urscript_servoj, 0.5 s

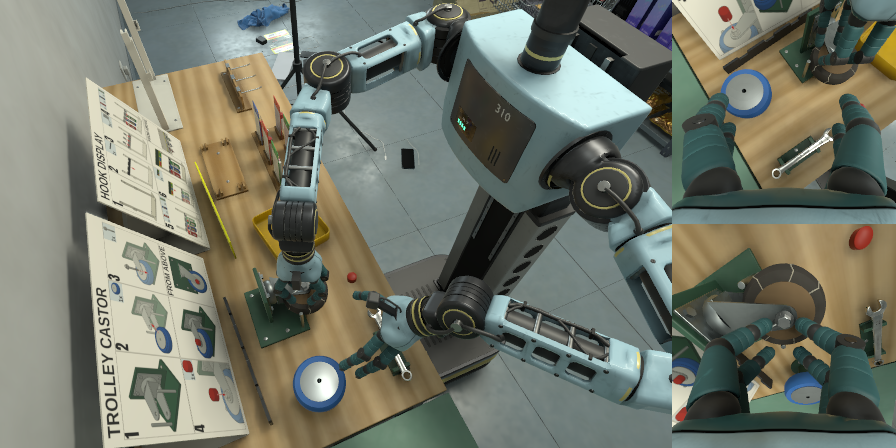R joints 85 0 -99 64 89 -75 -90, 511 63 906, 3 8 -100, -90 44 0, 23, tips 18 -19 131, 19 19 131, -19 18 131, -19 -19 131. L joints 44 83 -60 136 58 -46 116, 449 206 965, 54 -35 -77, -55 -83 0, 112, tips 19 66 132, 19 -66 131, -19 -66 131, -19 66 131. Torso joints 721. Base. Camera 596 440 1672, -23 -54 -81, -93 38 1
servoj([1.4803, 0.0084, -1.7216, 1.1102, 1.5571, -1.3096, -1.5763]) # right
rq_move(203) # right
set_thumb([0.018, -0.019, 0.131]) # right
set_index([0.019, 0.019, 0.131]) # right
set_middle([-0.019, 0.018, 0.131]) # right
set_ring([-0.019, -0.019, 0.131]) # right
servoj([0.7748, 1.4403, -1.0421, 2.3669, 1.0187, -0.8067, 2.0296]) # left
rq_move(0) # left
set_thumb([0.019, 0.066, 0.132]) # left
set_index([0.019, -0.066, 0.131]) # left
set_middle([-0.019, -0.066, 0.131]) # left
set_ring([-0.019, 0.066, 0.131]) # left
set_torso([0.721])
set_base([0.000, 0.000, 0.0000])

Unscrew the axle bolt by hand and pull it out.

servoj([1.5005, 0.0007, -1.7568, 1.1071, 1.5082, -1.3543, -0.2511]) # right
rq_move(204) # right
set_thumb([0.018, -0.020, 0.131]) # right
set_ring([-0.019, -0.018, 0.131]) # right
servoj([0.7714, 1.4388, -1.0449, 2.3652, 1.0129, -0.8036, 2.0313]) # left
rq_move(1) # left
set_ring([-0.019, 0.066, 0.132]) # left
set_torso([0.723])
set_base([0.000, 0.000, -0.0001])
